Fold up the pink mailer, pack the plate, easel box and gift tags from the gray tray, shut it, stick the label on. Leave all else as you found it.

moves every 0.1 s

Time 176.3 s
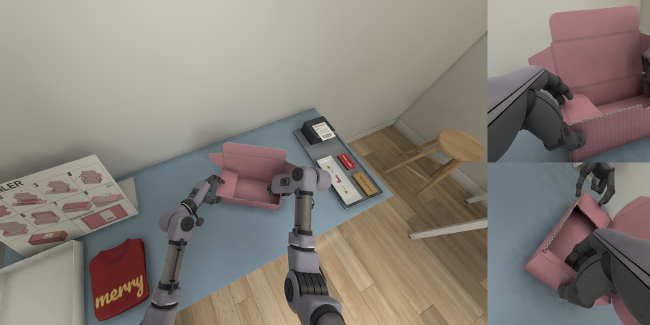C559 R539687321505599510401504516018t514528623i522561624m505561623r488542558l472539552e543643239 L477680322559575530489544411058t515490624i524417625m505416625r489460566l473462559e444654205

R500500497i500500502m500499502
R501501497500500501500i500496500m500496500 Lm500526496
R502501497500500502500
R503501497i499494500m500495500
R503501496500500501500m500496500
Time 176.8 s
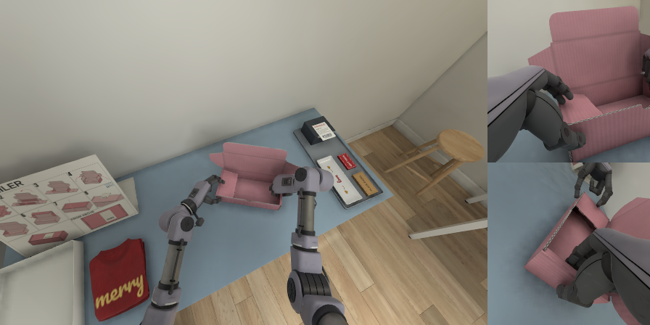C559 R540687321503599510401501516015t515526624i521557626m505555625r489540566l473537559e544644238 L477680322559575530489544411058t515490624i524417625m505416625r489460566l473462559e444654205

R502501496i500495500m500496500
R502501497500500501500t500501500m500499500
R502501497500500501500t501509498i500496498m500496498r500500499l500500499
R502501497500500501500t502521494i499490496m500491495r500500497l500500498
R501501497500500501500t503530488i499485492m500485491l500500497
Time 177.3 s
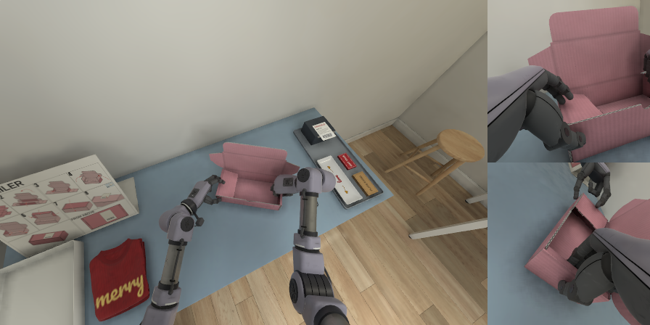C559 R541687321501599511401499516005t516533623i521553625m505553625r489540564l473537558e546644238 L477680322559575530489544411058t515490624i524417625m505416625r489460566l473462559e444654205

R501501497500500501500t503528488i499484492m500485491r500500497
Rt503529488i499483492m500484491r500500497l500500498
Rl500500498
Rr500500497l500500498
Rl500500498
Ri499482492m500483490r500501497l500501498
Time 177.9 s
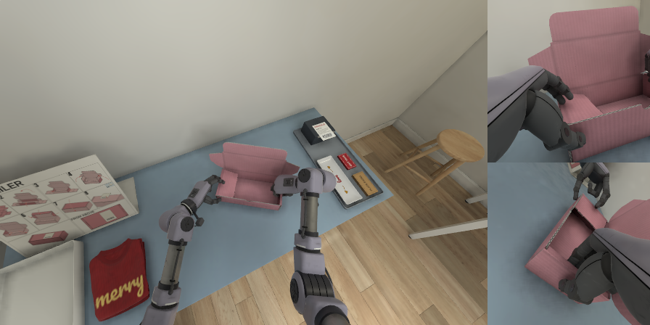C559 R541687321500599511401498516004t515535623i521553625m505553625r489540559l473537554e546644238 L477680322559575530489544411058t515490624i524417625m505416625r489460566l473462559e444654205

hold
R501501496 Lm500527495
R501501495t504528487r500501498l500501498
hold
hold
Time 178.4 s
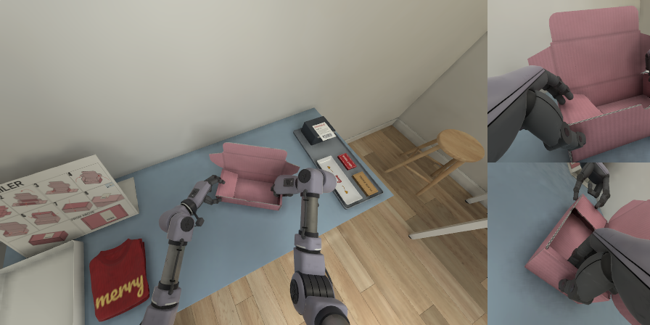C559 R541687321500599511401498516004t515534623i521553625m505553625r488542556l473539552e546645237 L477680322559575530489544411058t515490624i524417625m505416625r489460566l473462559e444654205

R501507495499500498500t504526489i499484493m500485492r500501499l500501499
R500512495499500496500t503522492i499486494m500486493r500501500
R500516494t503519493i499488495m500488494l500501500
R501519493t502517494m500489495
R501522492t501516494i499490495m500491495
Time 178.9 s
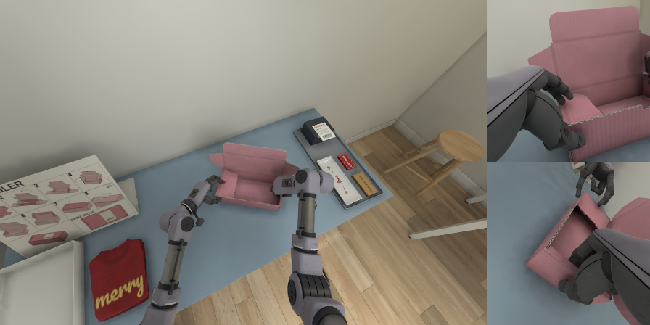C560 R541687318503599512401501515004t515534623i521552625m505552624r488543556l472540551e546643234 L478679318558575530490544411058t515490624i524417625m505417625r489460566l473462559e446653201

R501522492t502515495i499491496m500491496
R502521491t502515495m500492497 Lm500525496
R502522491i499493497 Lt500498500
Rt502515496m500494498
R503521490
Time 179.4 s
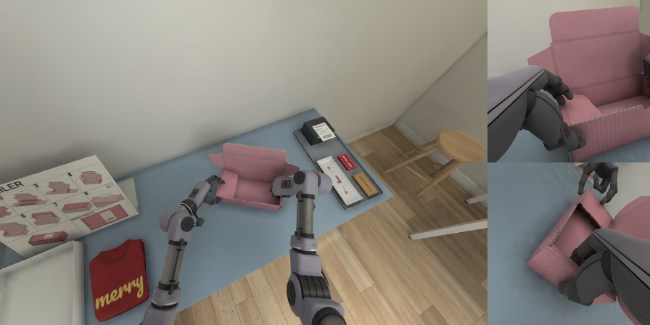C560 R541689318504599513401502515004t515531623i521551624m505551624r488543554l472540551e546644233 L478679318558575530490544411058t515491624i524417625m505417625r489460566l473462559e446653200

hold
Lt500496500m500524497
Rt502519494i499493498m500493497 L499520491492501502500m500523497
R503516490t503530487i499487494m500488493 L497516492494507503500
R503512491496501501500t504532486i499486493m500487492 L494511494496514505500
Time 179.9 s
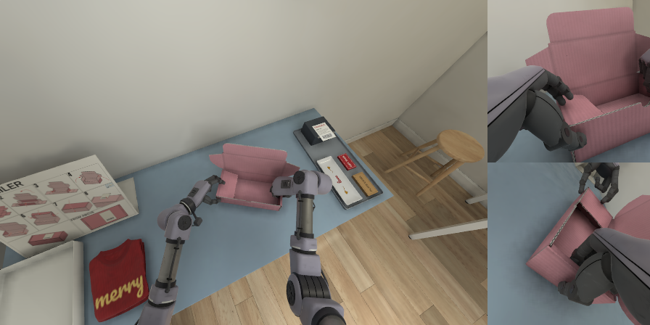C559 R540690321505599513401502516004t515532623i521550624m505550624r488543554l472540551e544645237 L476680322559576526481544412058t516490625i524417625m505418625r489460566l473462559e442654206

R502509492496501499500t504533486i499484493m500485492 L492507496497517506500t499496499m500522497
R502505492497501498500 L493504497498517505500
R502505493 L493504496500517506500t498496499m500520496
L494504497502517507500
L495505498504516506500t498496500m500515495
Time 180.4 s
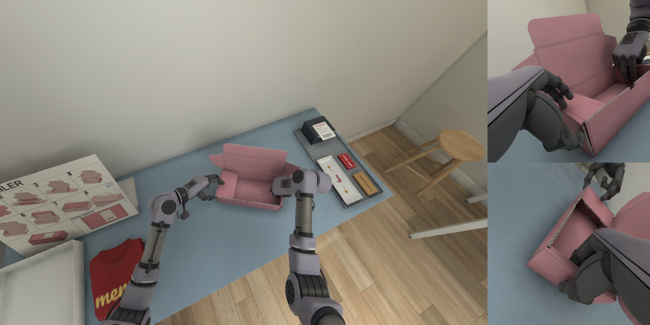C559 R541689321506599511401504516004t514532624i521550625m505551624r488543555l472540551e543644237 L473678323556582512451545426050t515487624i524417625m505426626r489460566l473462559e428653218

L494506498504516506500t500500501m500511496
L494507498504517507500t500502501m500507497
L496506499505517507500m500504498
L497506499505516506500t501502500m500502500
L497505501506517505500m500499501
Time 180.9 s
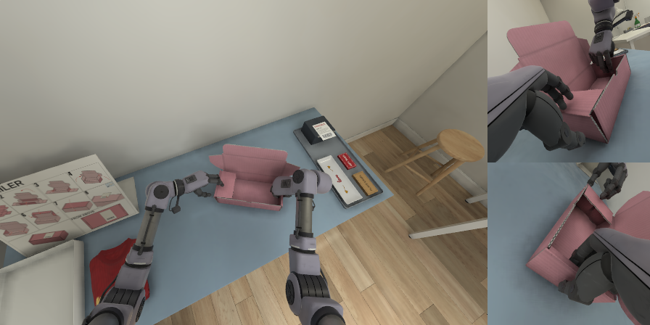C559 R541690321506599511401504517004t514532624i521550625m505551624r488543555l472540551e543644237 L471679324551586507429546447051t514489624i524417625m505428623r489460566l473462559e422650229

L497505503506517504500m500497502
L498505505507516504500m500494502
L499504506507516504500m500492502
L499504506507517504500m500492502
L500503506507517503500m500493502
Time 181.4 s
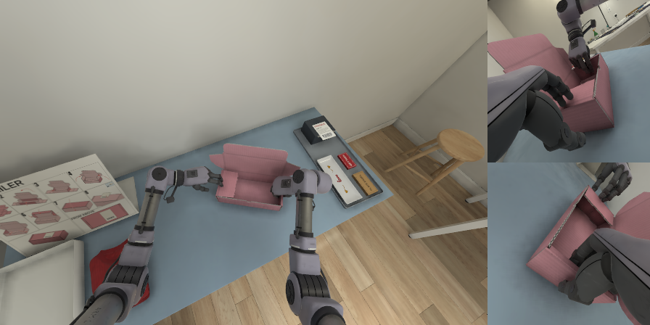C559 R541690321506599511401504517003t514532624i521550625m505550624r488543555l472540551e543644238 L470680327546589504413546482056t515490624i524417625m505420625r489460566l473462559e423647242

L501502506508516503500m500494502
L504502507508516502500
L508502507508516501500m500497501
L511501505507515501500m500498500
L512501503505512501500m500499500
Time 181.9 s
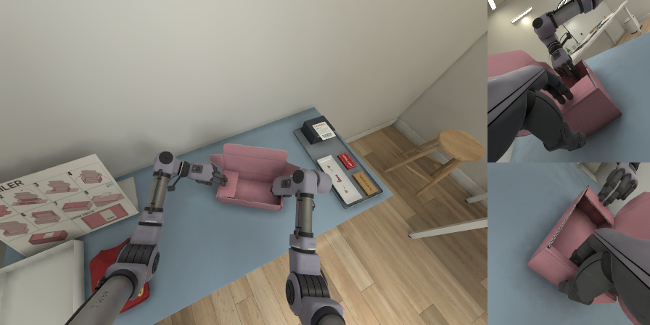C559 R541690321506599511401504517003t514532624i521550625m505550624r488543555l472540551e543644237 L473680331545589504411544512059t515490624i524417625m505415626r489460566l473462559e429642255

L515502500503507501500m500501499
L516503497501502502500m500502499
L516504495500500504500
L515504496500499506500
L512506497501498510500
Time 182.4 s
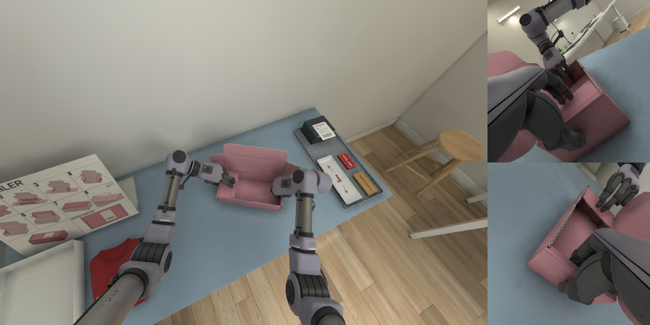C559 R541690321506599511401504517003t514532624i521550625m505550624r488543555l472540551e543644238 L481681330539592504409537518058t515490624i524417625m505416625r489460566l473462559e438643256

L507506498502498514500
L503504499501499510500
L501502499500500504500i500499500
L499501499
hold
hold
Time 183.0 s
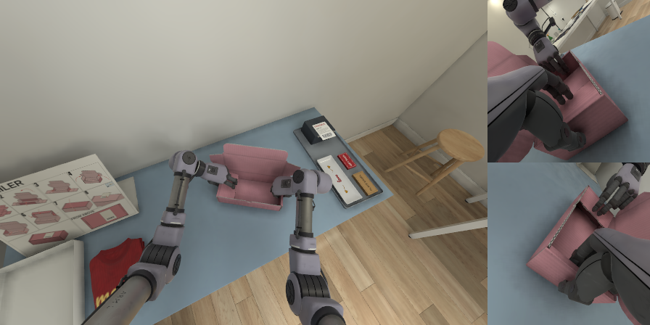C559 R541690321506599511401504517003t514532624i521550625m505550624r488543555l472540551e543644238 L482683330527596506405526518059t515490624i524416625m505416625r489460566l473462559e444643255

hold
hold
Li500501500
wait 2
L500503496501499504500t500496500i500499500m500503500
L501506494501499508500t500495500i500499500m500505500
L501506495501499508500t500495500i500500501m500505500
L500505498501499508500t499500500i500501500m500500501
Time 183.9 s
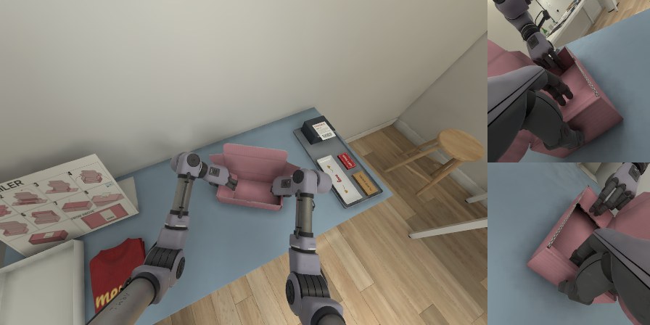C559 R541690321506599511401504517003t514532624i521550625m505550624r488543555l472540551e543644238 L482684329519598508403518517055t515487624i524415626m505419625r489460566l473462559e447644253

L500506498501499508500t500493500i500504500m500503500r500500499
L500506499501499507500r500500498l500500499
L499505499501499507500m500503499l500500498
L500505499501500508500t501494499i500505500m500505499r500500498
L500505499501500508500m500505499
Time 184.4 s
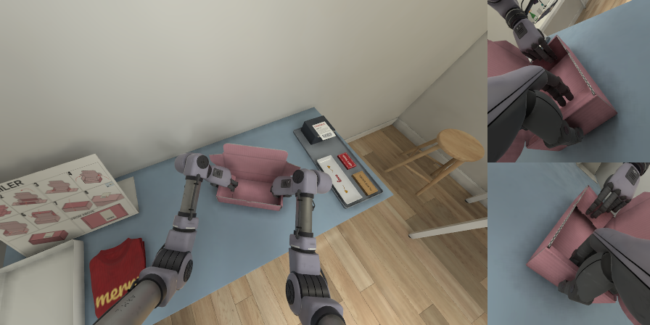C559 R541690321506599511401504517003t514532624i521550625m505550624r488543555l472540551e543644238 L481687329507599510401505515048t515482624i524419626m505420625r489460564l473462558e454644252

L500504500501499507500t501495499i500505499m500505499
L499503499t500494499i500504499m500505499r500500499
L499502499t500494500i500504500m500505500l500500499
Rt506532486i499483492 L498501499t500493499i500504500r500500499
L498501500t501492499i500505500m500506500
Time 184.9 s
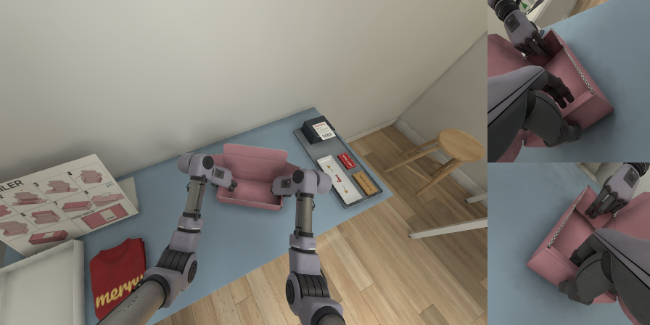C559 R541690321506599511401504517003t514532624i521550625m505550624r488543555l472540551e543644238 L480688329499599511401497515038t515478624i523424625m505425625r489460563l473462556e456644251

Lt501490498i500506499m500507498r500500499l500499499
L499501499t501490498i500506499m500507498
L499500499t500489498i500506499m500507498r500499499
L498500499t500488498i500505499r500499499l500500499
Lt501487497i500505499m500506499
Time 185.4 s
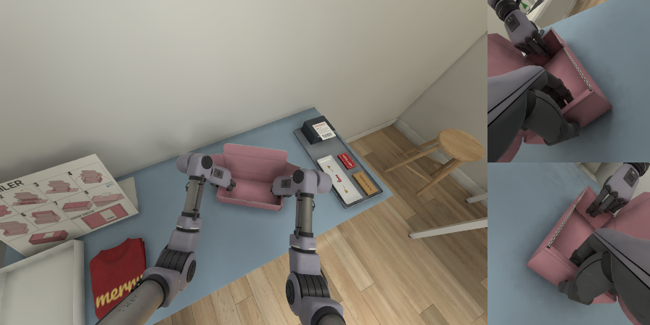C559 R541690321506599511401504517003t515532624i521550625m505550624r488543555l472540551e544644238 L479688329499599511401497515026t515472623i523430624m505431624r488459561l473461555e455644252

L499501499t501486497i500506499m500506499r500500499
L499501499t501486496i500507499m500507499l500500499
L498500499500500499500t501485496i500507499m500507498r500500499
R500505497 Lt502485495i500507499m500508498r500500499
L498500499499500498500t502484495m500509497
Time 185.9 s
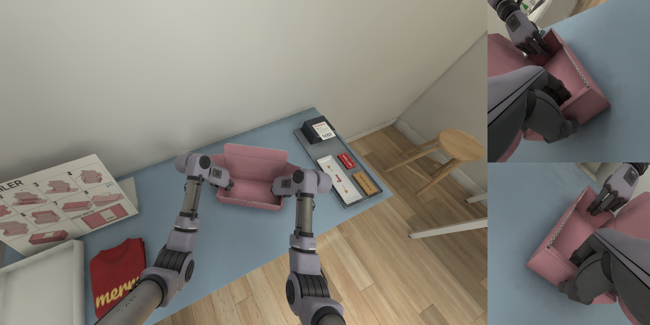C559 R541690321506599511401505517003t515532624i521550625m505550624r488543555l472540551e544644238 L478688329500599511401498515018t514467623i522434624m505434624r488459560l473461554e454644252

L498500500t502483495i500509498m500510497r500500499l500499499
L497500500500500499500t502481494i499510498m500511497r500499499
L497500499500500498500t502481493i499511497m500512496
Lt503479493i499512497m500514495r500499499
L497501500t503479492i499513496m500515494l500500499
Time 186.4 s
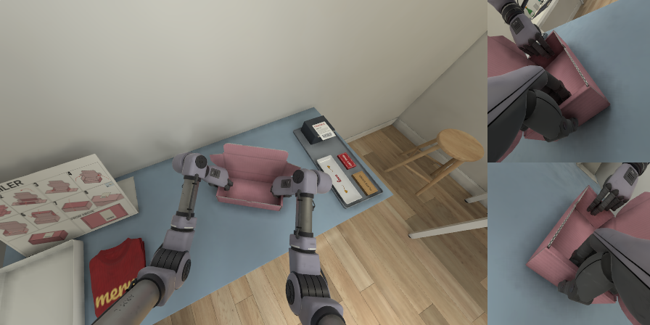C559 R541690321506599511401505517003t515532624i521550625m505550624r488543555l472540551e543644238 L477688329503599510401502515016t514466623i522434625m505434625r488458558l472460553e451645252

L497501500500500500500t503478492i499514496r500500499
Lt503477490m500516493
hold
L498500499t503475490i499516495m500517493r500500499
hold
